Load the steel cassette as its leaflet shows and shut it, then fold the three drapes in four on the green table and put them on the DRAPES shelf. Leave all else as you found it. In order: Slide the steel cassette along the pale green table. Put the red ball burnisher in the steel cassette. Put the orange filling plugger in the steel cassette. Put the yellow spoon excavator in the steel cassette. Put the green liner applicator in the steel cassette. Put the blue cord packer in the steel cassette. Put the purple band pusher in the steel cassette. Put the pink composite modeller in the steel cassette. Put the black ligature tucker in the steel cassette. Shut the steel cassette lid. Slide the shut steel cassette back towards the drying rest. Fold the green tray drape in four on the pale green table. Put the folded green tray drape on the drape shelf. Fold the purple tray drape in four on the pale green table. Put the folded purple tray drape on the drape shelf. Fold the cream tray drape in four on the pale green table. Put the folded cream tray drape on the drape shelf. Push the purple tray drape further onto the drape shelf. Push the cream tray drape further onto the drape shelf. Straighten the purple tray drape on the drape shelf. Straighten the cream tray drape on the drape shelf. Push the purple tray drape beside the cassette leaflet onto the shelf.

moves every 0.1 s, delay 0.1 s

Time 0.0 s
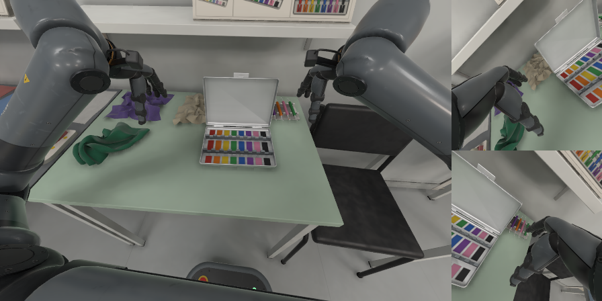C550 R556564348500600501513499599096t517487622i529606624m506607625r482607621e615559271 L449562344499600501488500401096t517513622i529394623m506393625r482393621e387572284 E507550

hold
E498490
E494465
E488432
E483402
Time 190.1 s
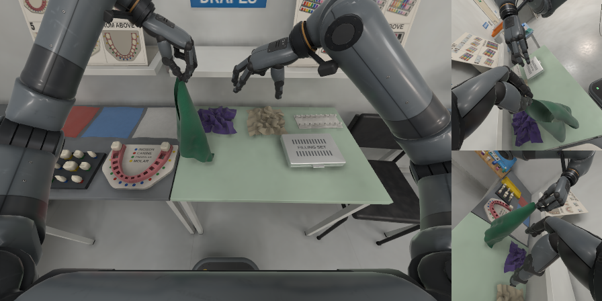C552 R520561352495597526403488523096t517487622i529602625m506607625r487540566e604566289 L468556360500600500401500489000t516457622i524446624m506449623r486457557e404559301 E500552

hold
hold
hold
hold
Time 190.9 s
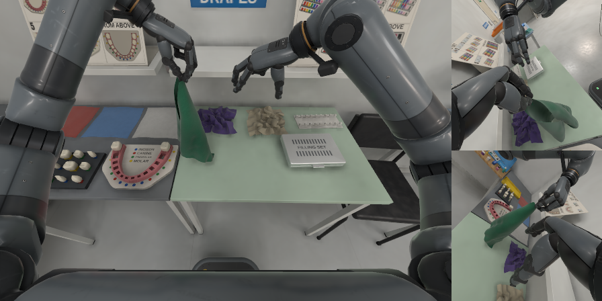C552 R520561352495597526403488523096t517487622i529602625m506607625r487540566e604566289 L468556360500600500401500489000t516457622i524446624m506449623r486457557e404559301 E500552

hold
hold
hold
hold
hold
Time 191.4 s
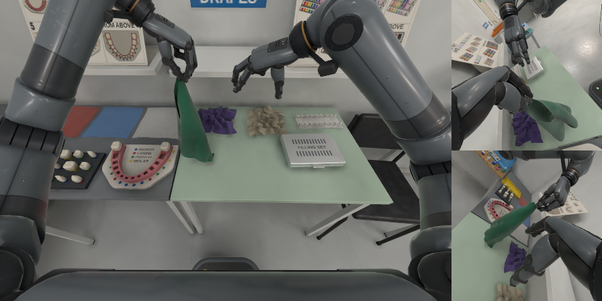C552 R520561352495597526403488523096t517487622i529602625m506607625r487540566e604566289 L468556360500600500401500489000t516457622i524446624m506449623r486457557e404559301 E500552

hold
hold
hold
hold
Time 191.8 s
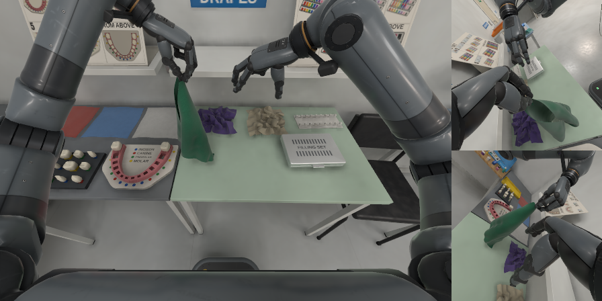C552 R520561352495597526403488523096t517487622i529602625m506607625r487540566e604566289 L468556360500600500401500489000t516457622i524446624m506449623r486457557e404559301 E500552

hold
hold
hold
hold
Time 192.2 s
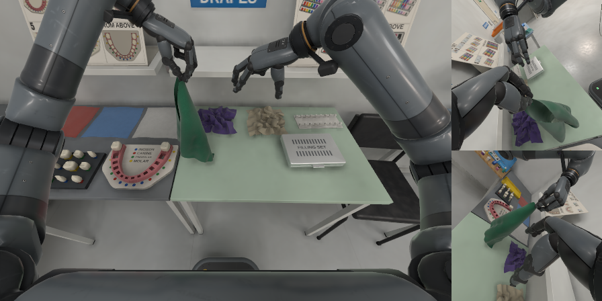C552 R520561352495597526403488523096t517487622i529602625m506607625r487540566e604566289 L468556360500600500401500489000t516457622i524446624m506449623r486457557e404559301 E500552

hold
hold
hold
hold
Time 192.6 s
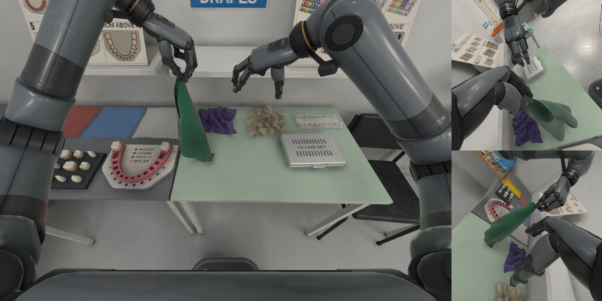C552 R520561352495597526403488523096t517487622i529603625m506607625r487540566e604566289 L468556360500600500401500489000t516457622i524446624m506449623r486457557e404559301 E500552

hold
hold
hold
hold
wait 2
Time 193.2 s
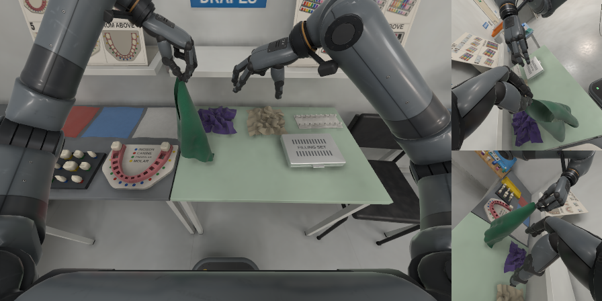C552 R520561352495597526403488523096t517487622i529603625m506607625r487540566e604566289 L468556360500600500401500489000t516457622i524446624m506449623r486457557e404559301 E500552

hold
hold
hold
hold
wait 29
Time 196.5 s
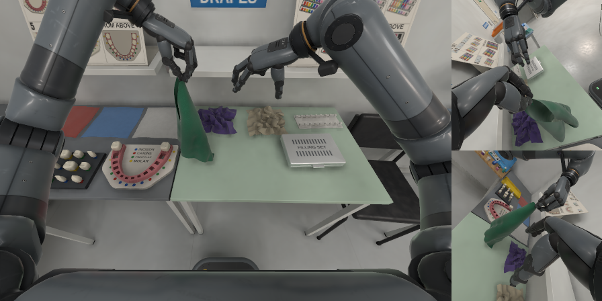C552 R520561352495597526403488523096t517487622i529604624m506607625r487540566e604566289 L468556360500600500401500489000t516457622i524446624m506449623r486457557e404559301 E500552

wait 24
R506503499499500500500t500513502i499495501m500494500 L500496501502501500500
R513506499499501500500t500518502i499489501m500489500 L499493503503503500500
R520510499498503500500t500517501i499490500m500488500 L499489504504504500500
R526513499497504500500t500513500i499493499m500488500 L500487505505505500500
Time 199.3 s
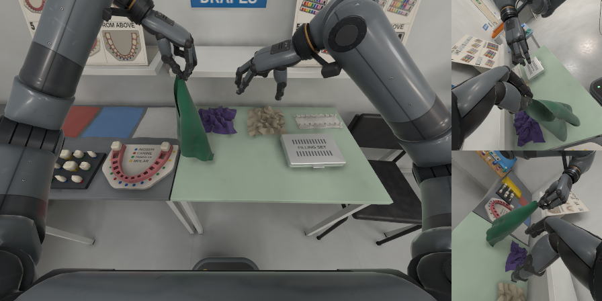C552 R523562352495597525404489524086t517497623i528598626m506601625r487540566e606567287 L468555361500600502400500491000t516457622i524446624m506449623r486457557e405558302 E500552

R533517498496504499500t500513500i499493499m500488500 L499485508507507500500t505474487
R539519498496505499500t500511500i499489500m500488500 L498485510508508501500
R541520498496506500500t500509500i499489500m500488500 L498486512509509501500
R542521497495506500500i499489500m500489500 L497490514509509501500
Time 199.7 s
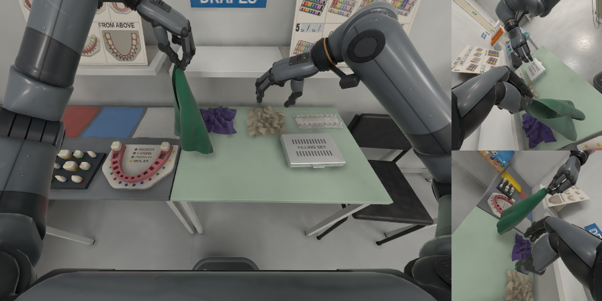C552 R537569351497598520405490531056t517513623i527587625m506586625r487540566e612569278 L467548365500599512400500501000t516456622i524446624m506449623r486457557e407554304 E500552

R541521498495505499500i500496500m500495500 L496495516508509502500
R541521498495505499500i500495500m500496500 L496498518508509503500i499516493
R541521498496506499500t500505499m500497499 L496499518508508503500
R541521498496506499500t499500500m500498500 L497498518508508503500
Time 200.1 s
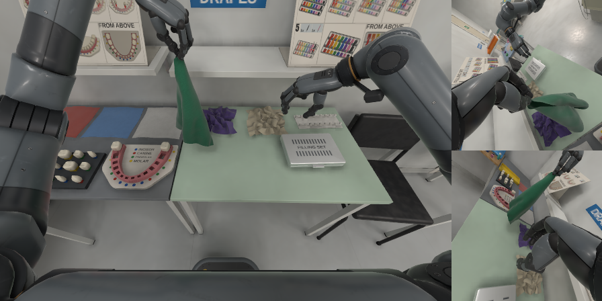C552 R555579350498599514408493539043t517518623i526578625m506577625r487540566e618571266 L466546372500597524401497515000t516454621i524446624m506451622r486457557e410551306 E500552

R541521499495505499500t500506499i500496499m500496499 L496500518508509503500t505476487
R541521499495505500500t500498501i500500499m500500501 L496499519508509502500m500508495
R541521498495506500500i500501500m500501500 L496499518508509502500
R540520498496506499500 L497498517508509503500
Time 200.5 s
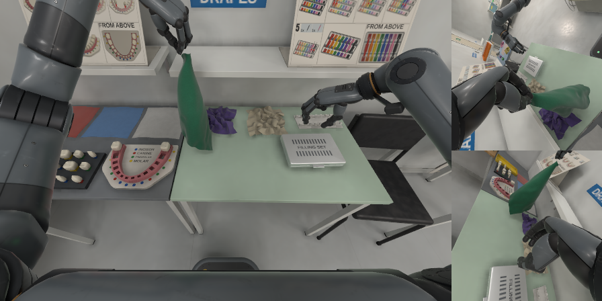C552 R573588349499600507412496547035t517522623i526573624m506573624r487540566e621572257 L464545380501594535404491527000t516454621i524448624m506452621r486457557e414548308 E500552

R536518498496504499500t500499500 L497499514507507503500
R525513498497503499500 L498500510505505501500
R510505499
R501500500
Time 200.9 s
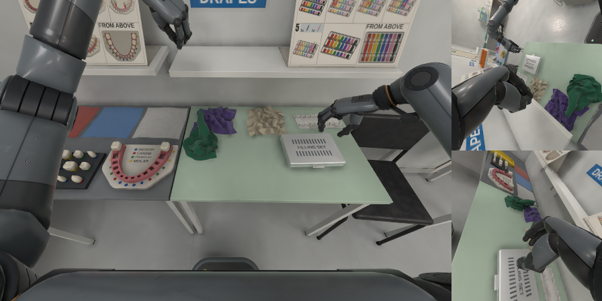C552 R588596348499600502415499553040t517519624i526575625m506575624r487540566e621573252 L463544387502590544408485536000t516454621i524447624m506452621r486457557e417545309 E500552

hold
L499499500t504480490i499512495m500506497r500499498
L500499500t502488494i499508497m500502499
Lt501496498i500504499m500499501r500499498
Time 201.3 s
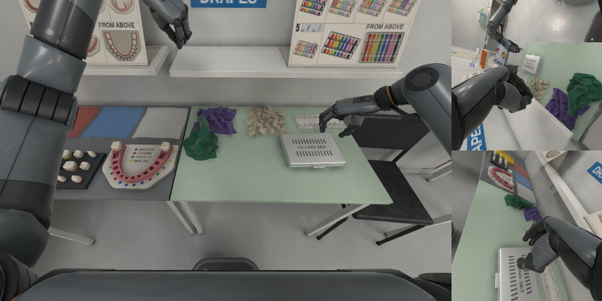C552 R588596348500600502415499553040t517519624i526575625m506575624r487540566e622573252 L463544387503589545408485536000t516454621i524447624m506452621r486457556e417545309 E500552

Lt500504500i500499500m500495503r500499498
Lt500505500r500500501
Lm500495502r500501503
R499500500 Lt500503501i500500501r500502504
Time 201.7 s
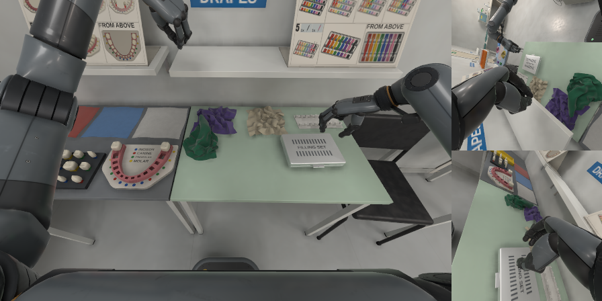C552 R588596348500600501415499553040t517519624i526575625m506575624r487540566e622573252 L463544387503589545408485536000t517456621i524445625m506449623r486457555e417545309 E500552

R494502501500499500500 L499503498499499500500t500508501i501494501m500492501r500501505
R488505501500498500500 L497507496499498500500t500518502i501484501m500484501r500501505
R482508502500497500500 L495510493498497499500t500522502i502483501m500480501r500501505
R476509504500496500500 L493513491497497499500t500518501i502484500r500501505
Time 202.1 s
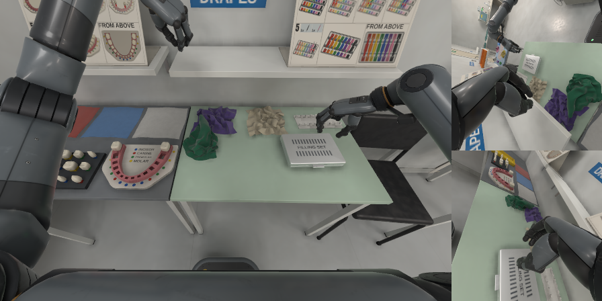C552 R585597348500600501415499552040t517519624i526575625m506575624r487540566e621573253 L462546386502590544407485535009t517465622i525440626m506439625r487458560e416546309 E500552

R469511505500494500500 L491517489496496499500t500509500m500492500r500501505
R464514505500494500500 L491520488496495499500i500496499
R462515505500494500500 L491521488496494499500
R462515505500493500500 L490520487495494499500m500500499
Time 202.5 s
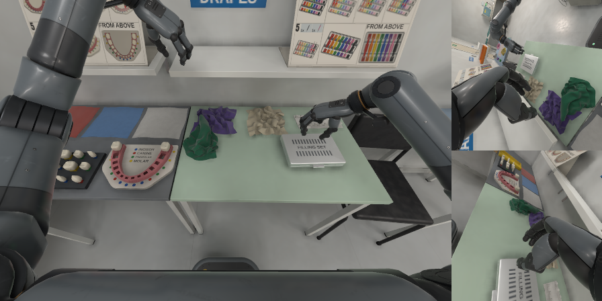C552 R573602350500600501411500545040t517519624i526575625m506575624r487540566e619576258 L459553382500592540405488529041t517482623i526424625m506424625r487460566e410553306 E500552

R463514506500493500500 L490520487495495498500i500501499
R463514506501494500500 L490520487496495498500
R463515505501494501500 L491521487495495499500
R462515505500493501500 L490521487495494499500
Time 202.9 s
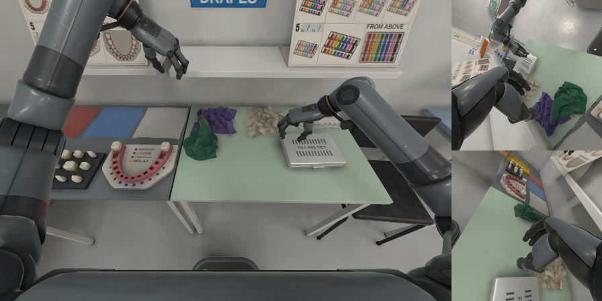C552 R556608353501600501407500536040t517519624i526575625m506575624r487540566e613581267 L455562376499594534403491522041t516482623i526425624m506425624r487460567e403561300 E500552

R463515505500493500500 L490520487496494499500
R463515505500494500500 L490520487496495499500
R463514505500494500500 L490520487495495499500
R462514506501494500500 L491521487495494499500
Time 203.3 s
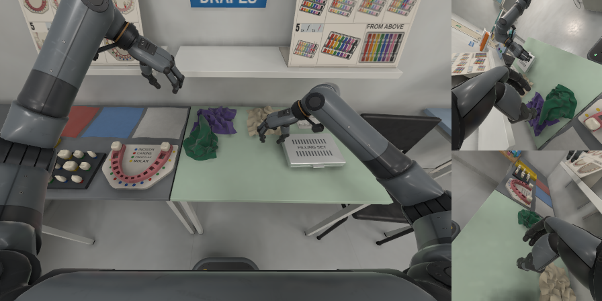C552 R540615355500600500404500527040t517519624i526575625m506575624r487540566e606585275 L450571370498596527401494514041t516482623i526425624m506425624r487460567e398567294 E500552

R463515506501494500500 L491521487495494499500
R463515505500493501500 L490520487496495499500
R463514505500493501500 L490520487496495499500
R463514505501494500500 L490521487495495498500
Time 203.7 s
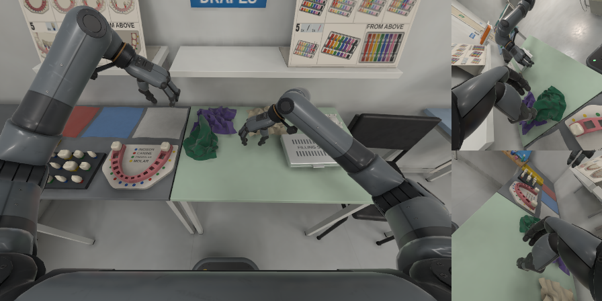C552 R524622358500600500401500517040t517519624i526575625m506575624r487540566e596589283 L446580364497598521400496506041t516482623i526425624m506425624r487460567e393572287 E500552

R463514506501494500500 L491521487495494498500
R463515506500494500500 L490520487496494499500
R462515505500494500500 L490520487496495499500
R463515505501493500500 L490521487495495499500
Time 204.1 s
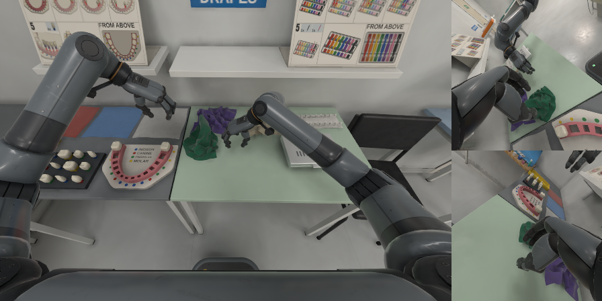C552 R507628360500600500400500507040t517519624i526575625m506575624r487540566e584590291 L442589358498599514400498497041t516482623i526425624m506425624r487460567e389577280 E500552

R464515506501494500500 L490521487495494499500
R465517506500495500500 L491521487496494499500
R467522506500496500500 L491520487496495499500
R472525505501497501500 L490520488496495499500
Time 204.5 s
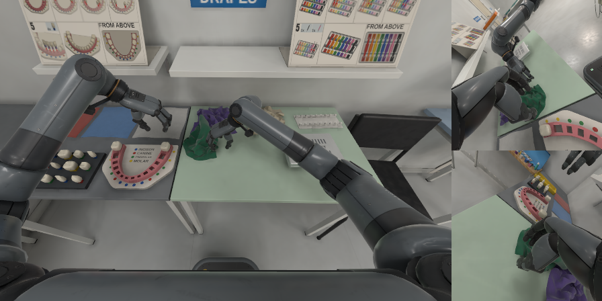C552 R491635363500600499400500498040t517519624i526575625m506575624r487540566e570590297 L438599352499600507401500489041t516482623i526425624m506425624r487460567e386580272 E500552

R478525505501499501500 L492517489496495499500e494502485
R484522504 L494514491496496499500
R489516503 L495510493498497500500
R493511502 L497507495499498500500
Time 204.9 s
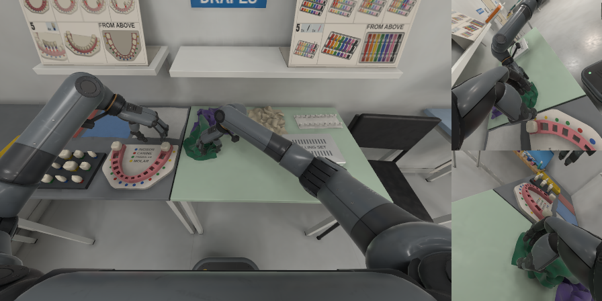C552 R481646365500600499400500495040t517519624i526575625m506575624r487540566e559590299 L434606348500600501402500482041t516482623i526425624m506425624r487460567e383582265 E500552

R496505501 L499504498
L500501500
hold
hold
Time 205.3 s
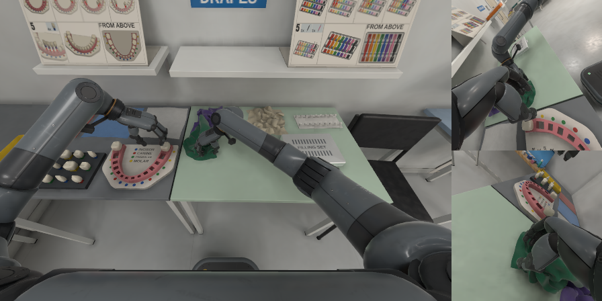C552 R479649366500600500400500496040t517519624i526575625m506575624r487540566e555590300 L433608346500600500402500480041t516482623i526425624m506425624r487460567e383582263 E500552

R500504499500498500500
R499508499500495500500
R499509499500494500500
R499508499500495500500
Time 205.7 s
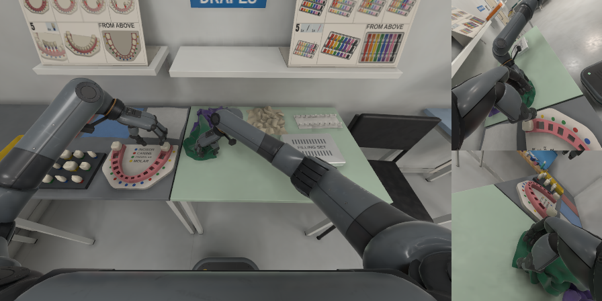C552 R478651366500600500400500491040t517519624i526575625m506575624r487540566e554590300 L433608347500600500402500480041t516482623i526425624m506425624r487460567e383582263 E500552

R500506499
hold
hold
hold
R500501500500499500500
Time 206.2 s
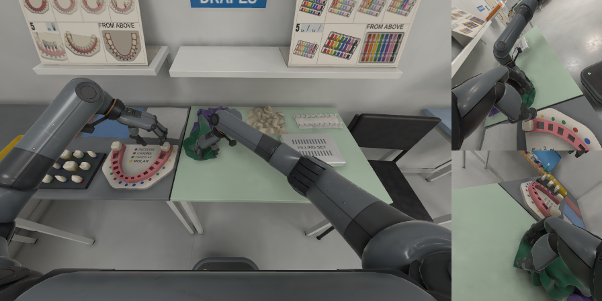C552 R478653365500600500401500488040t517519624i526575625m506575624r487540566e552590300 L433608347500600500402500480041t516482623i526425624m506425624r487460567e383582263 E500552

R500503499
R500504499501499499500
R500500500500500500500
hold
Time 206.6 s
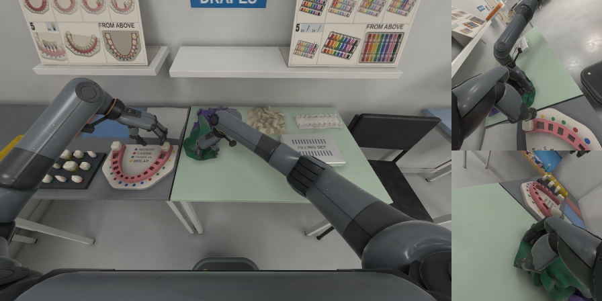C552 R478654365500600501401500487040t517518624i526575625m506575624r487540566e551590300 L433608347500600500402500480041t516482623i526425624m506425624r487460567e383582264 E500552

R500500500500500500500
hold
hold
hold
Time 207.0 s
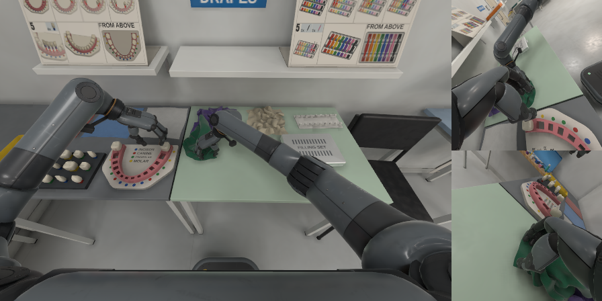C552 R478654365500600500401500487040t517518624i526575625m506575624r487540566e552590300 L433608346500600500402500480041t516482623i526425624m506425624r487460567e383582263 E500552

hold
R500501500
R501502500
R501503500
R501504500
R500504500500500499500i500499500
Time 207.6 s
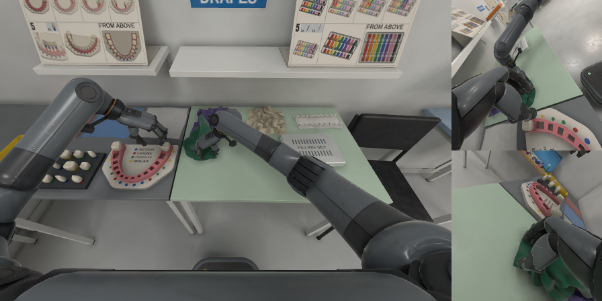C552 R478654365500600500401500487040t517519624i526575625m506575624r487540566e551590300 L433608347500600501402500480041t516482623i526425624m506425624r487460567e383582264 E500552

hold
R501503500
hold
hold
R502504500500500500500
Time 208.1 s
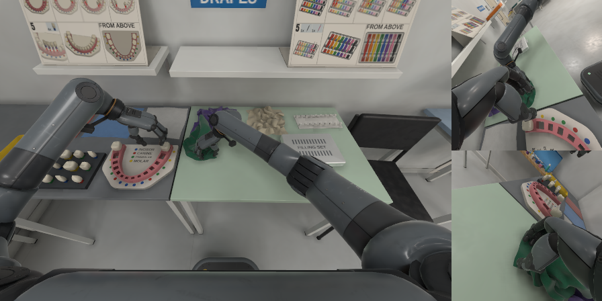C552 R478654365500600500401500487040t517518624i526575625m506575624r487540566e551590300 L433608347500600500402500480041t516482623i526425624m506425624r487460567e383582264 E500552

R502504500500500502500
R502504500499500503500i500501500
hold
hold
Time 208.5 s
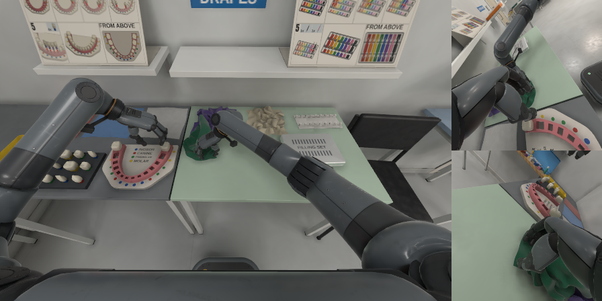C552 R478654365497600500401497486040t517519623i526575625m506575624r487540566e552590300 L433608347500600501402500480041t516482623i526425624m506425624r487460567e383583264 E500552

R501505500500500501500
hold
R501504500i500499500
hold
hold
hold
R501505500t500499500
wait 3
R501504500500500499500
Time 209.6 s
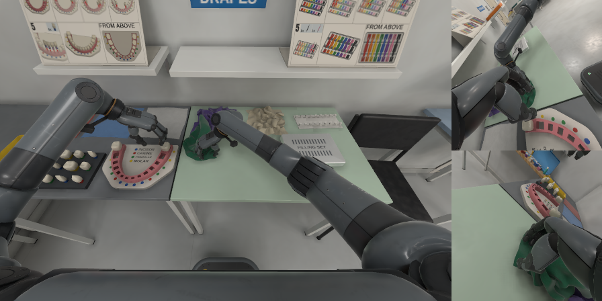C552 R478654365497600500401497486040t517518623i526575625m506575624r487540566e552590300 L433608347500600501402500480041t516482623i526425624m506425624r487460567e383583264 E500552

R501504500500500498500
R500504500
Rt500502500i500497500m500497500
R501504500t500504500i500499500m500499500
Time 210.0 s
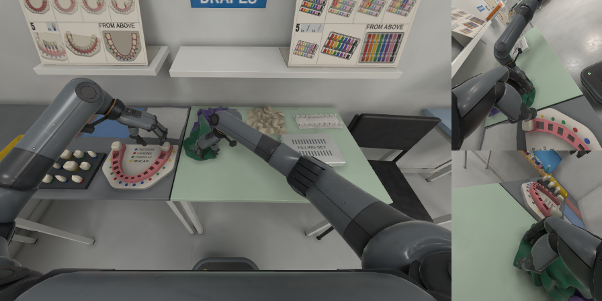C552 R478654365499600501401499486040t517518623i526574625m506575624r487540566e551590300 L433608347500600501402500480041t516482623i526425624m506425624r487460567e383582264 E500552

Rt501510499i500496499m500496499r500500498
Rt501516497i499493498m500494498r500500497
Rt501515497i499493499m500493498
Rt501511498i500494500m500494499r500500497
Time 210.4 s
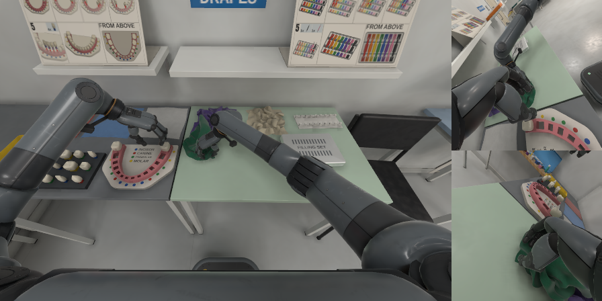C552 R478654365499600501401499486024t517529622i526569623m506569623r487540564e551590300 L433608347500600501402500480041t516482623i526425624m506425624r487460567e383582264 E500552

R501504500t500506499i500495500m500496500r500500497
Rt500505500i500495500m500496500
R502504500t500503500r500500497
Rt500499501m500499501
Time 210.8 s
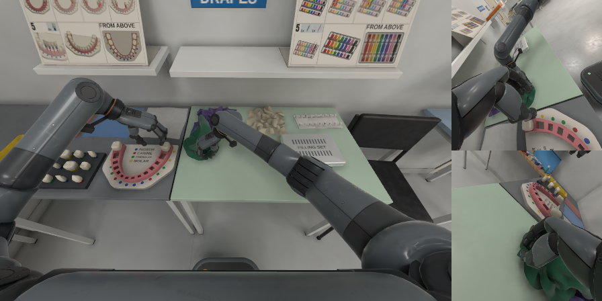C552 R478654365498600500401498486009t518538621i525563623m506564622r487540561e551590300 L433608347500600501402500480041t516482623i526425624m506425624r487460567e383582264 E500552

R502505500m500499501r500501497
Rt499496502i500500501m500500501
Rt500498501i500499501m500499501r500501499
Rt500504499i500496500m500497499r500501500
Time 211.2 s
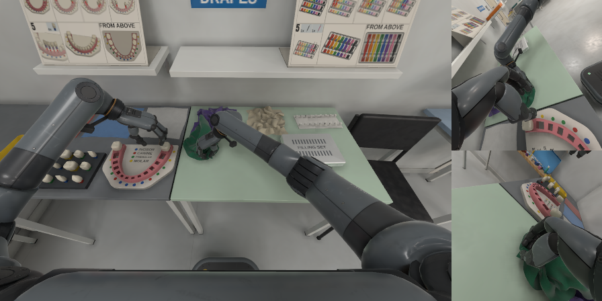C552 R478654365498600500401498486009t518536622i525562623m506563623r487541558e551590300 L433608347500600501402500480041t516482623i526425624m506425624r487460567e383582264 E500552

Rt501509497i500494499m500494498r500501500
Rt500507498i500495499r500501499
Rt500502500i500498500m500498500
Rt500499501i500499500m500501501
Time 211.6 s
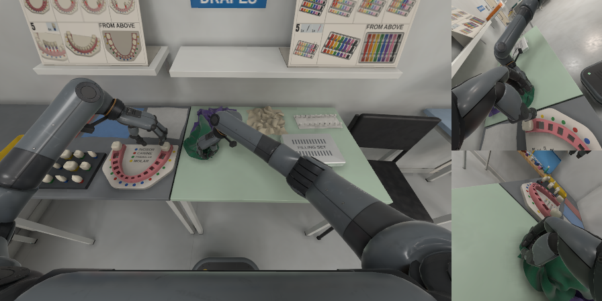C552 R478654365498600500401498486001t517540621i525559623m506558622r487542557e551590300 L433608347500600501402500480041t516482623i526425624m506425624r487460567e383582264 E500552

Rt500497501i500500501
Rt500496502i500501501r500500501
Rt500496502m500501501r500499502
Rt500497501r500499503
Rr500499504
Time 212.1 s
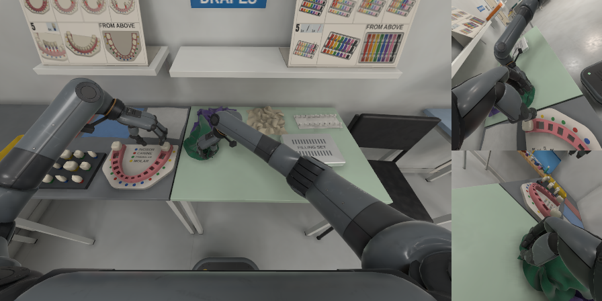C552 R478654365498600500401498486004t517538622i525558624m506559623r487542558e551590300 L433608347500600501402500480041t516482623i526425624m506425624r487460567e383583264 E500552

Rt500500501i500499500m500499500r500499504
R502505500t500505498i500497499m500496499r500500502
R502504500t501511496i500494498m500494498r500500498
R502504500
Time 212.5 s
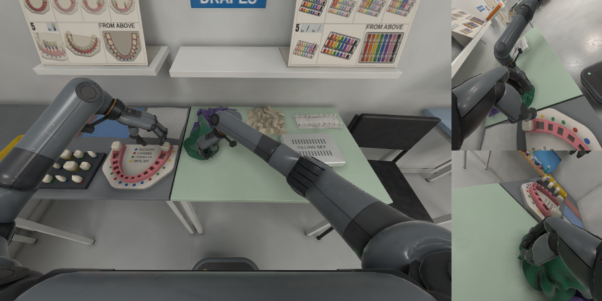C552 R478654365498600500401498486002t517539622i524557624m506558623r487541562e551590300 L433608347500600501402500480041t516482623i526425624m506425624r487460567e383582264 E500552

Rm500496498
Rt502508498i500495499r500501497
hold
hold
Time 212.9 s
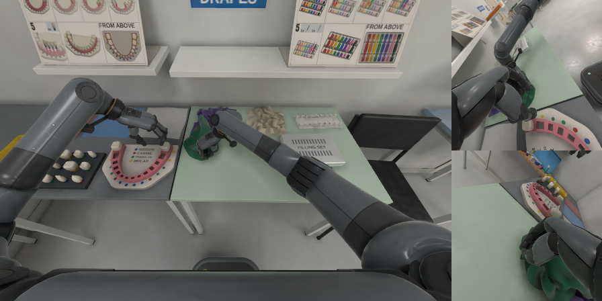C552 R478654365498600500401498486000t517541621i524556623m506555622r487542558e551590300 L433608347500600501402500480041t516482623i526425624m506425624r487460567e383582264 E500552

Rt502509497i500494498m500496499r500501499
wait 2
R501499500500501499500
R503497499500502499500
R503492499499503499500
